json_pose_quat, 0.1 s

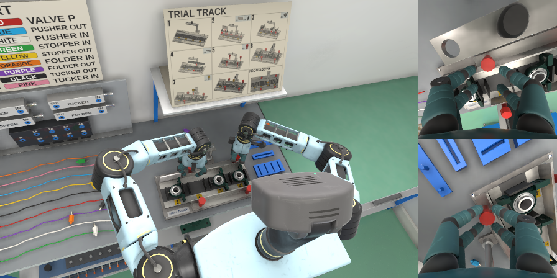R 459 -187 65, -7 0 -100, -90 43 7, 14, tips 19 -15 131, 19 15 131, -19 15 131, -19 -15 131. L 438 20 84, 0 0 -100, -34 -94 0, 37, tips 19 27 131, 19 -27 131, -19 -25 131, -19 26 131. Base. Camera -2 256 1107, 46 -29 -84, -30 -94 15
{"right": {"position": [0.459, -0.187, 0.065], "rotation": [0.030, 0.534, -0.845, -0.020], "gripper": 0.014, "thumb": [0.019, -0.015, 0.131], "index": [0.019, 0.015, 0.131], "middle": [-0.019, 0.015, 0.131], "ring": [-0.019, -0.015, 0.131]}, "left": {"position": [0.438, 0.020, 0.084], "rotation": [0.000, -0.985, 0.174, -0.001], "gripper": 0.037, "thumb": [0.019, 0.027, 0.131], "index": [0.019, -0.027, 0.131], "middle": [-0.019, -0.025, 0.131], "ring": [-0.019, 0.026, 0.131]}, "base": [0.000, 0.000, 0.000]}

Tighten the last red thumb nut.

{"right": {"gripper": 0.015, "index": [0.019, 0.016, 0.132]}, "left": {"rotation": [0.000, -0.985, 0.173, 0.000], "thumb": [0.019, 0.026, 0.131], "index": [0.019, -0.026, 0.131]}}
